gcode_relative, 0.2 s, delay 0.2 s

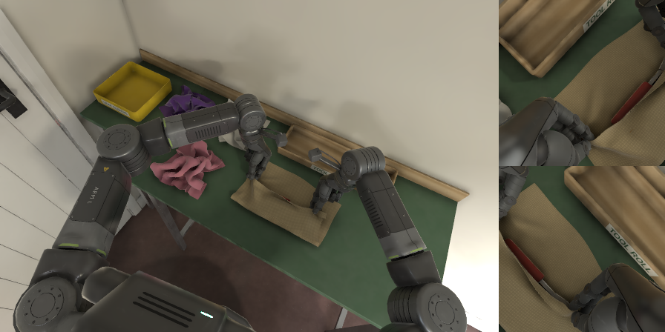R 553 -90 27, -61 0 -79, 76 25 -59, 0, tips 15 41 124, 24 53 127, 5 52 125, -10 41 58, -21 40 54. L 553 117 25, -62 0 -79, -76 26 60, 0, tips 17 -48 122, 25 -56 127, 5 -44 120, -10 -41 58, -22 -41 53. Base. Camera 164 -59 775, 47 23 -85, 49 -87 4

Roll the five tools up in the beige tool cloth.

T1 G91 G1 X0.0 Y0.0 Z0.0 A0.0 B0.0 C0.0 S20.5
T1 M100 (thumb) -0.1 2.6 -0.3
T1 M100 (index) 0.8 2.8 0.4
T1 M100 (middle) 0.2 -1.7 -0.2
T1 M100 (little) -0.6 0.5 1.3
T2 G91 G1 X0.0 Y0.0 Z0.0 A0.0 B0.0 C0.0 S21.5
T2 M100 (thumb) 0.5 -3.2 0.4
T2 M100 (index) 0.1 4.3 -0.3
T2 M100 (middle) 0.7 -1.3 0.0
T2 M100 (ring) 0.1 -0.2 1.6
T2 M100 (little) 0.5 0.5 1.2
